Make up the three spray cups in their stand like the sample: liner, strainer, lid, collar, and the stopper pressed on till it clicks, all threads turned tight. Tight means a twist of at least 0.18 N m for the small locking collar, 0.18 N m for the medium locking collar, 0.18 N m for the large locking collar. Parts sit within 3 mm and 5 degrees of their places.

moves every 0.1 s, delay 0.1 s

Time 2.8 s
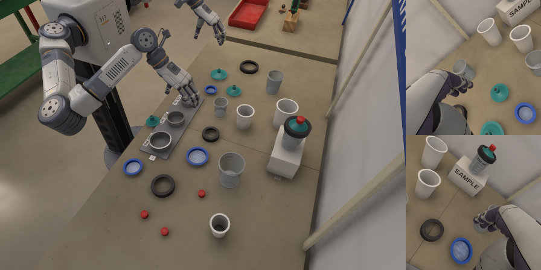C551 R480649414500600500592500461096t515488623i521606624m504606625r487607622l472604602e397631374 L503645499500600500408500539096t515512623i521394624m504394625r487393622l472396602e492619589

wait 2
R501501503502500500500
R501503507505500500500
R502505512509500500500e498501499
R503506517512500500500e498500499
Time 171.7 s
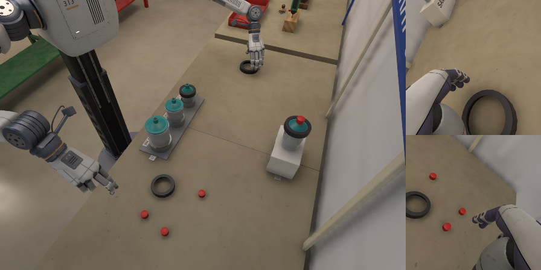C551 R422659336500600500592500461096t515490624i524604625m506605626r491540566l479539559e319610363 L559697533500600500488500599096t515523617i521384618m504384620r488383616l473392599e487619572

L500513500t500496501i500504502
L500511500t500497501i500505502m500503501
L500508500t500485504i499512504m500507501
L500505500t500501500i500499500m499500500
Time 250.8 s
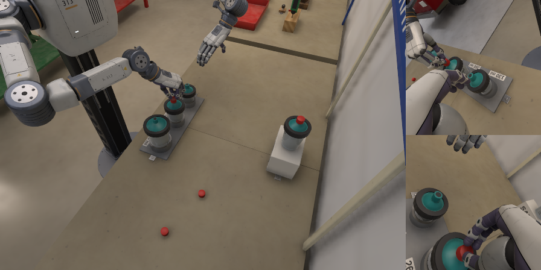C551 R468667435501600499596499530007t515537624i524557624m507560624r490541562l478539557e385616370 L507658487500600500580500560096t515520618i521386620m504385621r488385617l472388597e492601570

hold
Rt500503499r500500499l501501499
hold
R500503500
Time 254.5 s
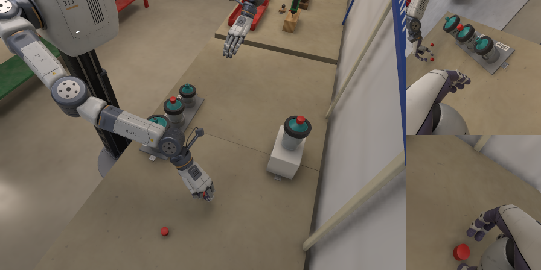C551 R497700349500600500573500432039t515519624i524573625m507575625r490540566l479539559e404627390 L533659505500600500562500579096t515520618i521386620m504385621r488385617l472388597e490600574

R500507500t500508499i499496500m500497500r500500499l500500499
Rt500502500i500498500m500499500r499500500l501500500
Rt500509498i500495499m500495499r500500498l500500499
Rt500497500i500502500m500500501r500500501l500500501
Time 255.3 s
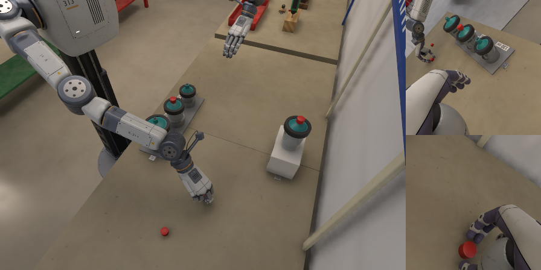C551 R497702348500600500573500432030t515524625i524568626m507569626r490540566l478539560e405627391 L533659505500600500562500579096t515520618i521386620m504385621r488385617l472388597e490600574

Rt500506500i500494500m500494500
Rm500494500
Rt499505500i500494500m500494500
Rt500505498i500497499m500497498
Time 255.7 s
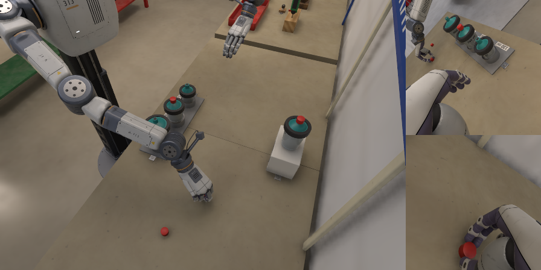C551 R497702349500600500573500432020t515528625i524563626m507563626r490540566l478539560e405627391 L533659505500600500562500579096t515520618i521386620m504385621r488385617l472388597e490600574

Rt501513496i499495498m499495497r500500497l501500498
Rt502521493i498492497m499492496
Rt502521493i498491497m499491496r500500497l501500497
R500497500i498489497m500490496r500500497
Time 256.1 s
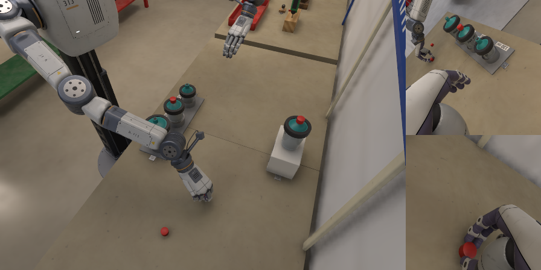C551 R497702349500600500573500432017t516530624i523563626m506562625r490540564l479539558e405627391 L533659505500600500562500579096t515520618i521386620m504385621r488385617l472388597e490600574

R499492500i499489496r500500497l501500498
R498484505r500500497l500500498
R497477514500499500500r500500497l500500498e481490475
R496475528500497500500
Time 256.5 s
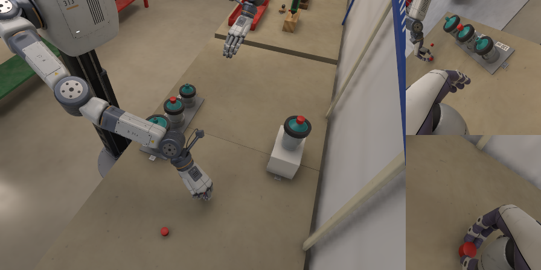C551 R497698350500600500573500432017t516530624i524562625m506562625r490540560l479540555e400625385 L533659505500600500562500579096t515520618i521386620m504385621r488385617l472388597e490600574

R494478541500496500500r500501497l500501498
R493481551500495500500
R493483555500495500500
R493485555501495501500r500501499l500501498
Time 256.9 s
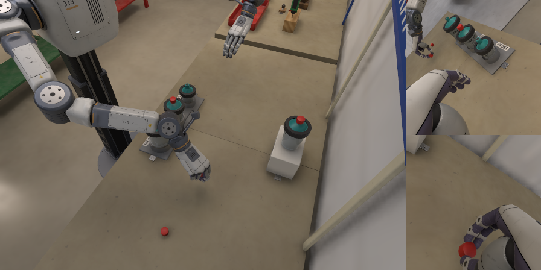C551 R494689366501600499577499436017t516530624i525562625m506562625r490541558l479540553e392623378 L533659505500600500562500579096t515520618i521386620m504385621r488385617l472388597e490600574

R493485556501495501500e498496497
R494485556501495501500e501495499
R494485556500495500500r499501499e504496501
R493486557500495500500e506498503
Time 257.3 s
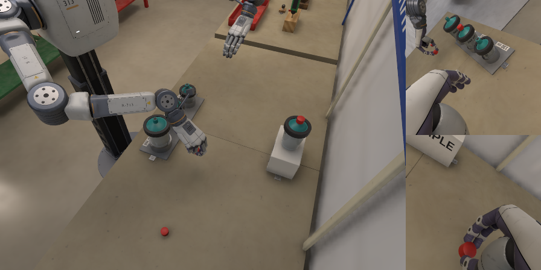C551 R491683388500600500581500441017t516530624i525562625m506562625r490541557l478541551e392622377 L533659505500600500562500579096t515520618i521386620m504385621r488385617l472388597e490600574

R493485557501495500500
R493485556501495501500
R494484556500495501500
R493485556500495500500
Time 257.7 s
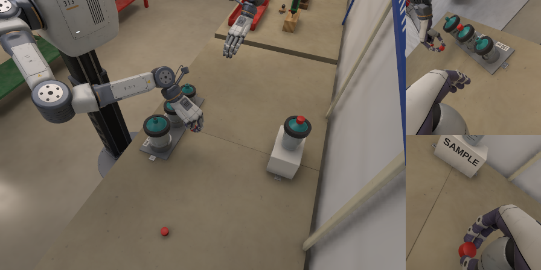C551 R488677411500600500585500447017t516530624i525562625m506562625r490542556l478541551e396622380 L533659505500600500562500579096t515520618i521386620m504385621r488385617l472388597e490600574

R493485556500495500500e518497514
R493486556500495501500e520496517
R494486556500495501500e522496520
R493487556501495500500e522498522
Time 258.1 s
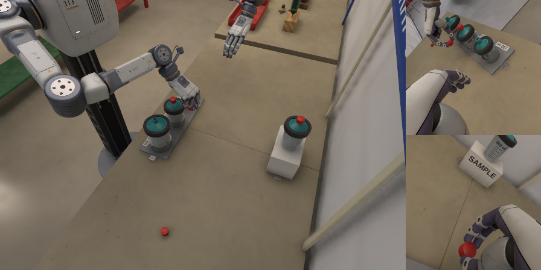C551 R484671433500600499588500453017t516530624i525562625m506562625r490542556l478541551e404621387 L533658505500600500562500579096t515520618i521386620m504385621r488385617l472388597e490600574

R493487556501495500500
R493489552500495500500
R494492547500496501500
R495498536500497501500
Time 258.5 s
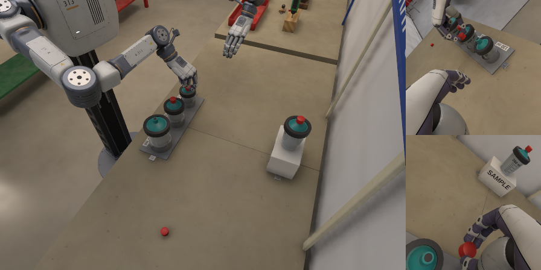C551 R481666457500600500591500459017t516530624i525562625m506562625r490542556l478541551e412621397 L533659505500600500562500579096t515520618i521386620m504385621r488385617l472388597e490600574

R497501523
R499503510500499500500
R500502503
hold
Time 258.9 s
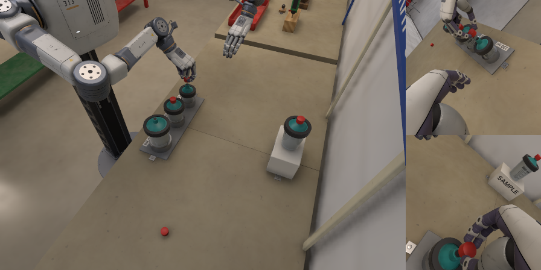C551 R480667463500600500592500461017t516530624i525562625m506562625r490542556l478541551e414622401 L533659505500600500562500579096t515520618i521386620m504385621r488385617l472388597e490600574

R500500500
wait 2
R500502500500500499500
R500504500499500498500
R500505500
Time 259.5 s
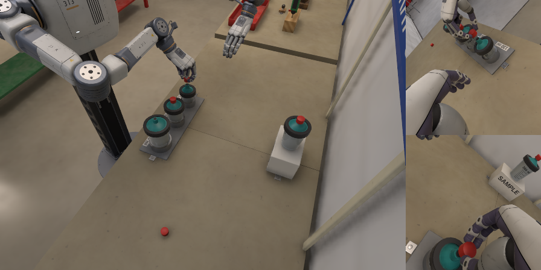C551 R480667463500600500592499461017t516530624i525562625m506562625r490542556l478541551e414622401 L533659505500600500562500579096t515520618i521386620m504385621r488385617l472388597e490600574

R500505500
R500506500
R500507500
R500507500
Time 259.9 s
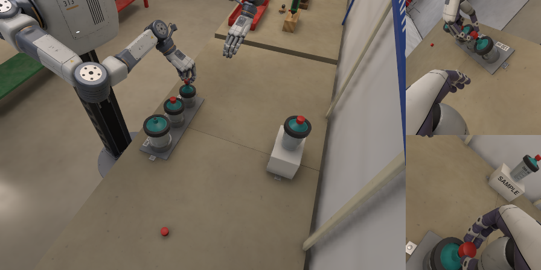C551 R480670463501600499592498461017t516530624i525562625m506562625r490542556l478541551e414624401 L533659505500600500562500579096t515520618i521386620m504385621r488385617l472388597e490600574

R500506500
R500506500
R500506500i497489496r500501500
R500506500
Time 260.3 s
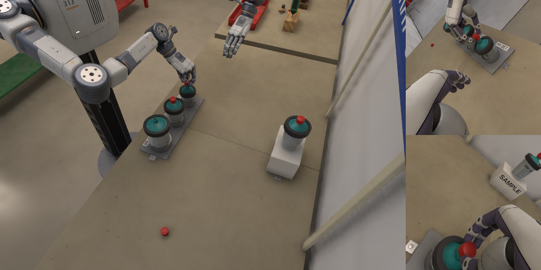C551 R480672463501600499592498461017t516530624i524562625m506562625r490542556l478541551e413625401 L533659505500600500562500579096t515520618i521386620m504385621r488385617l472388597e490600574

R500506500
R500506500e496510502
R500506500e495513503
Re496510502
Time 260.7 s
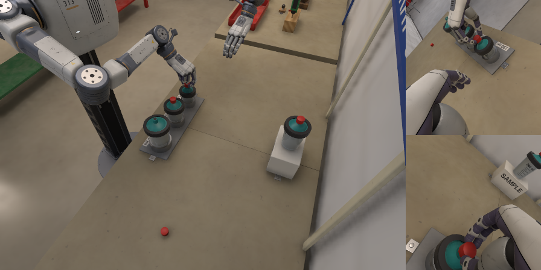C551 R480675463501600499592498461017t516530624i523562625m506562625r490543556l478541551e412628402 L533659505500600500562500579096t515520618i521386620m504385621r488385617l472388597e490600574

hold
R500500500
hold
hold
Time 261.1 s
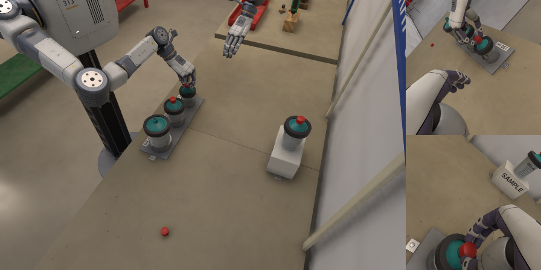C551 R480675463501600499592498461017t516530624i523562625m506562625r490543556l478541551e412629402 L533659505500600500562500579096t515520618i521386620m504385621r488385617l472388597e490600574

hold
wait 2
R500500500t501514496i499492498m500494498
Rt500504499i500498499m500498499
Rt500499500i500501500m500501500
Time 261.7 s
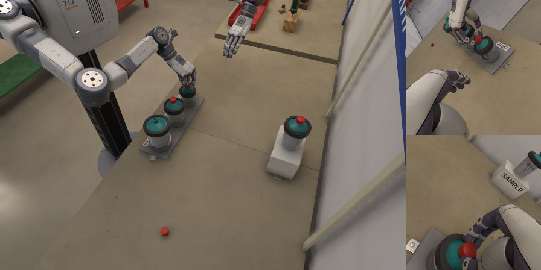C551 R480675463501600499592498461018t516529624i524562625m506562625r490543556l478541551e412629402 L533659505500600500562500579096t515520618i521386620m504385621r488385617l472388597e490600574

R500499500t500497500i500503500m500503500
R500496500501500501500t500495500i499505500m500506500
R501493500t500493500i500508500m500510500r500498504l501498503
R501490500501500501500t500496500i500506500m500507500r500499504l501498505
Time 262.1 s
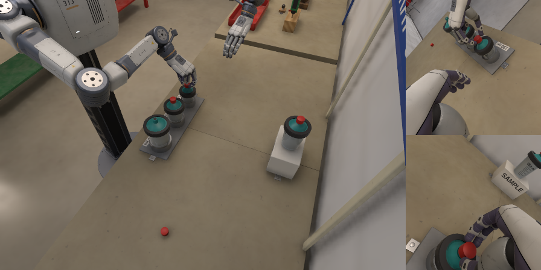C551 R480674463501600500592499461027t516525624i523566625m506567625r490543556l478541551e412628402 L533659505500600500562500579096t515520618i521386620m504385621r488385617l472388597e490600574

R500489500m500503500r500499507l500499504
R500492500t499500500r500499505l500500502
Rr500499505l500500502
Rr500500502
